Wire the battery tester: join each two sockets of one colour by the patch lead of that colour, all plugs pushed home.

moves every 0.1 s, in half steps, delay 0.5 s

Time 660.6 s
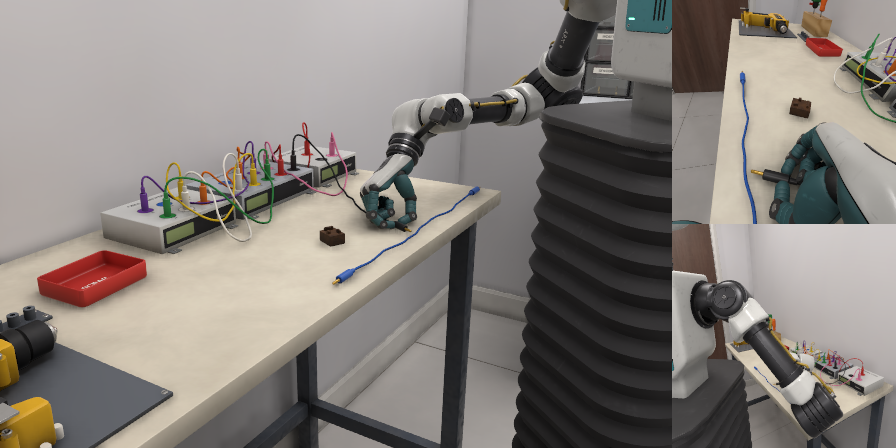C520 R524599521521587457410500456001t518534606i519556608m507543568r490541560l479540555e607550588

R494464521527514499500t501506497i501494496m500500497
R489460534535518499500t501507497i501493497m500500497r500501497l500501498
R484458545538520498500t500508497m500500497l500501498
R481460557538522498500t501509496i502492496m500501498r500501498
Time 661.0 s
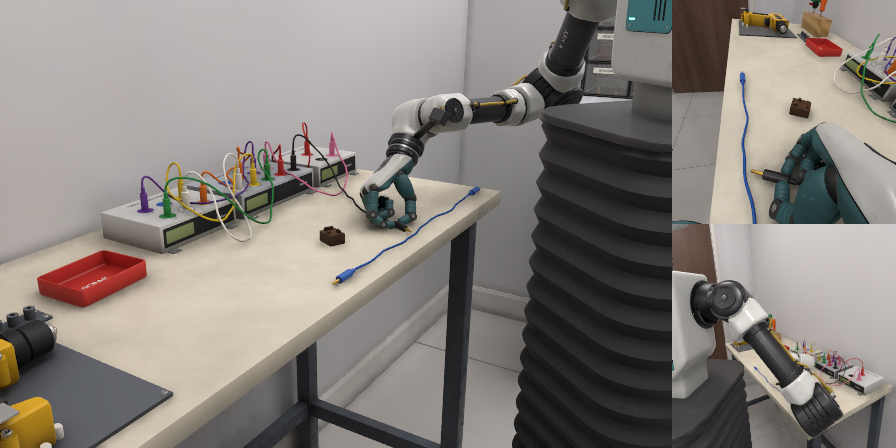C520 R524598521522587457410500456001t518534606i518556608m507543568r490541560l479540555e607550589

R477464564538522498500t501511495i502490494
R475468570540520498500t501512494i502489493m500501499
R475470572538520498500t501513493i502488492
R475472572538520498500t501514492i503486491
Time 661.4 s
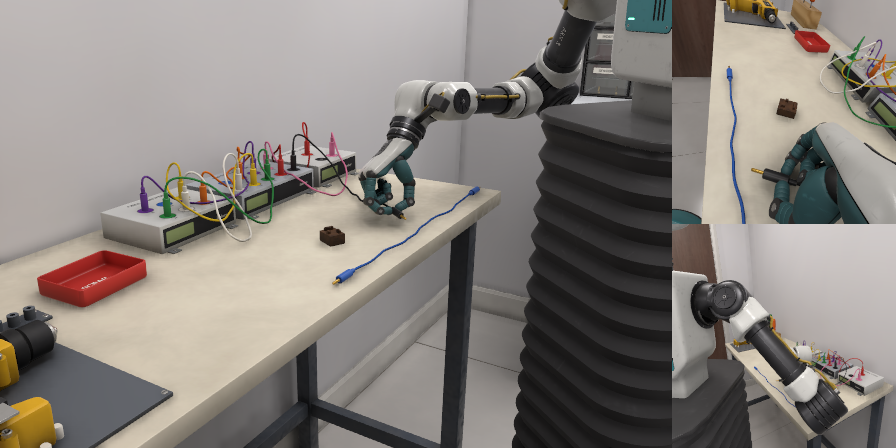C520 R523593526519593468407506464000t518534606i519556608m507544565r490542558l478541553e606548591

R473474571538520498500
R473476571538518498500t501513493i502488492l500500499
R472478573540518498500t501514492i503486491
R470480573540520498500
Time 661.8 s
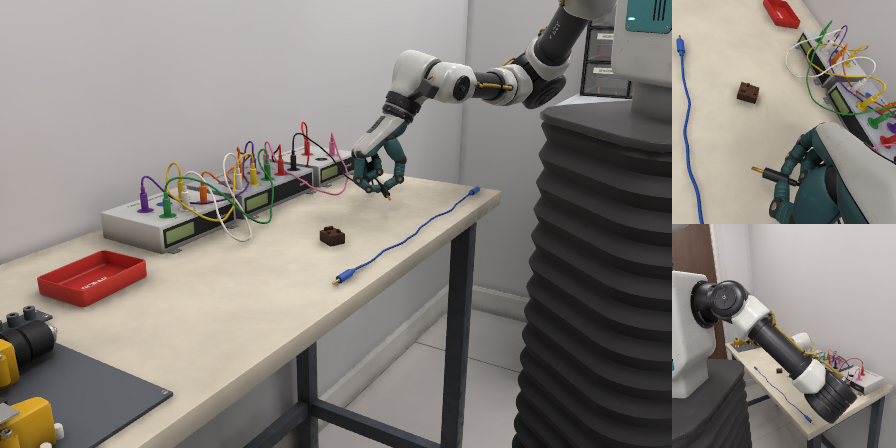C520 R518586539517598490403515480000t518535606i519556608m507545563r490543556l478541551e600543595

R470482573538520498500
R470484573538520498500
R470484573540520498500
R468486572540520496500
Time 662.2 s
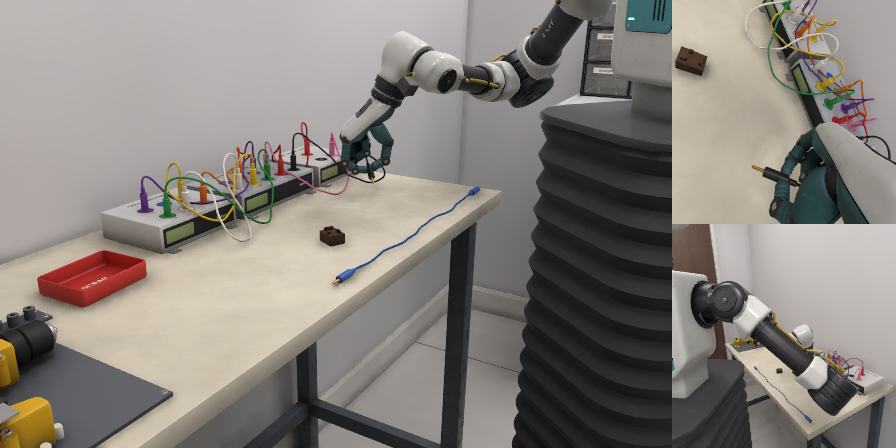C520 R513581555519597512402519498000t518535606i519556608m507545563r490543556l478542551e594543594

R466488572540520496500
R466488572538520498500
R467490570538518498500
R467492564540518498500
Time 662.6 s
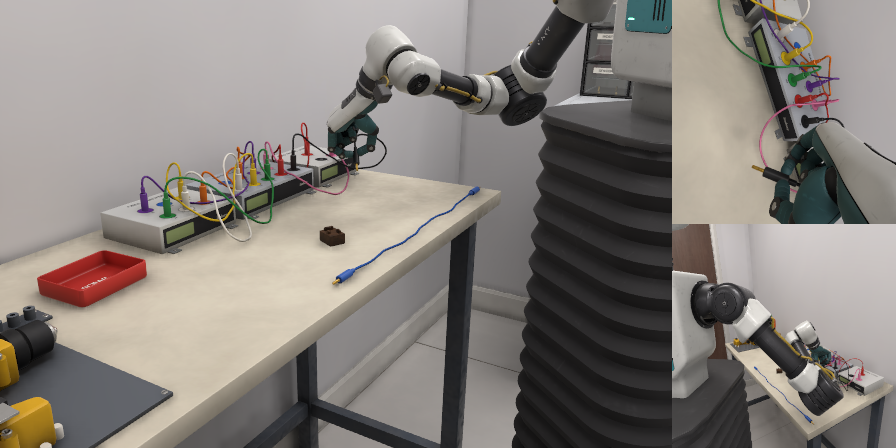C520 R507577571523591533403519516000t518535606i519556608m507545563r490543556l478541551e588551585

R467494555540518498500
R470496544540518498500
R472498534540520498500
R477500525540520498500
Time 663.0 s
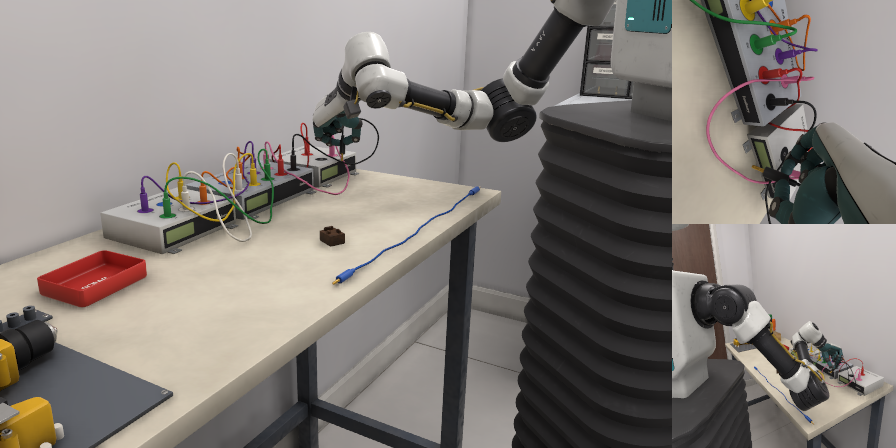C520 R501575586531580551407514534000t518535606i519556608m507545563r490543556l478541551e581557575

R479500515536518497500
R488500507523510498500t501513493i503487492
Rt501508496i502491495r499501499
Rt500507497i501493496
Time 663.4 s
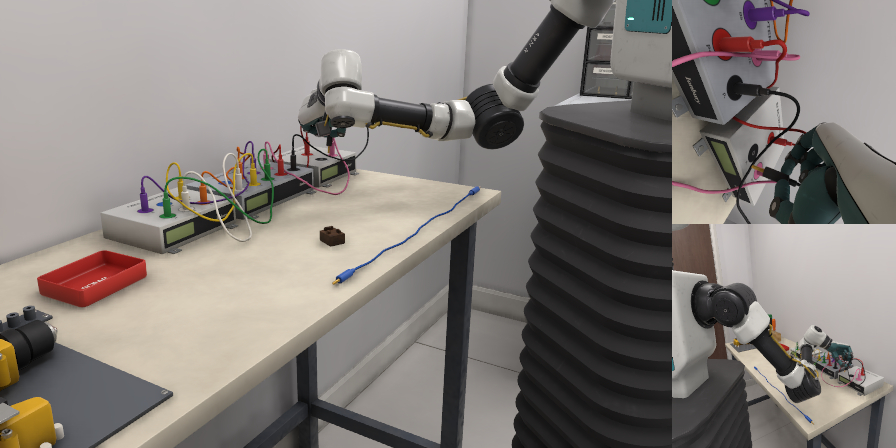C520 R495573598540564565413505549000t518535606i519556608m507545563r490543556l478541551e573558566

hold
hold
hold
hold
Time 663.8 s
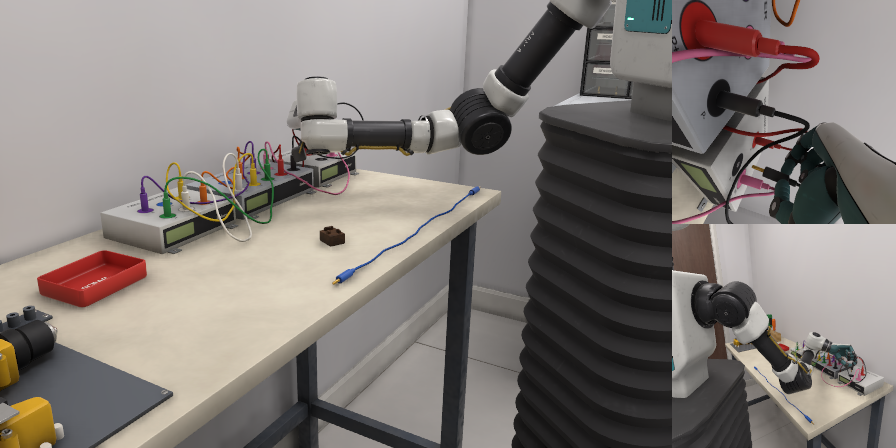C520 R491573602550548573419494559000t518535606i519556608m507545563r490543556l478541551e566558557

R504494499
hold
hold
hold
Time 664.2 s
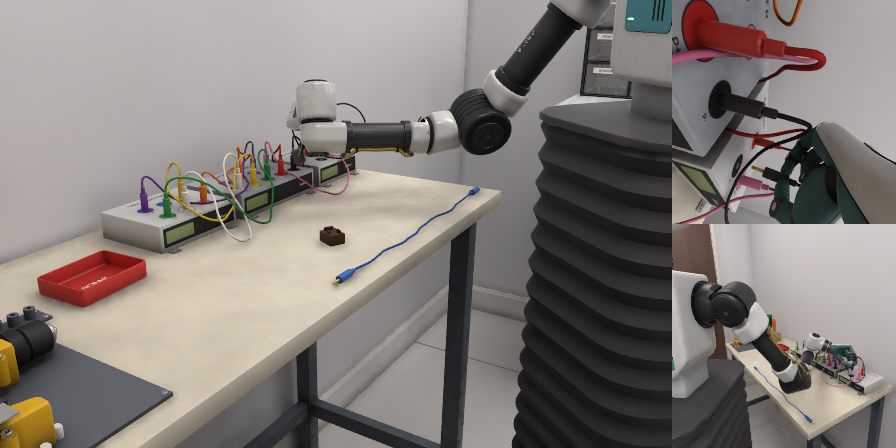C520 R491573602549547573419494559000t518535606i519556608m507545563r490544556l478542550e566558557

R502500501502500499500
R502504501
R502508499503500497500i502492496
R502508499501500496500
R502508499501500496500
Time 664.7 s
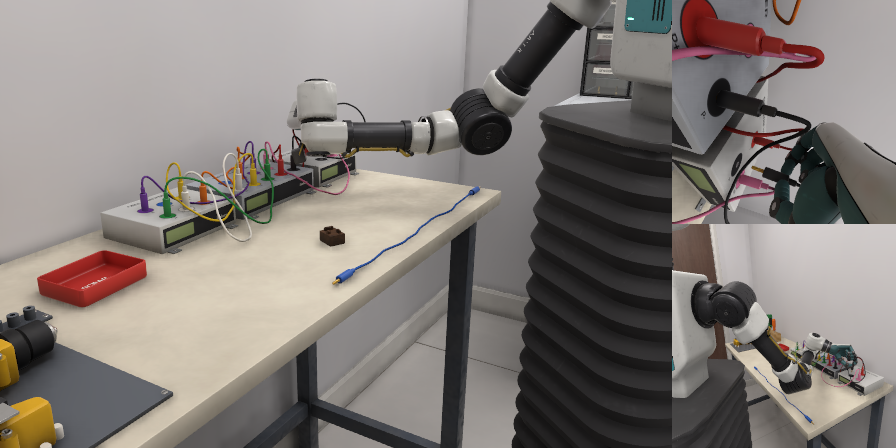C520 R492573602549547573419494559000t518535606i519556608m507545563r490544556l478542550e566559558

R502508499501500496500
hold
hold
hold
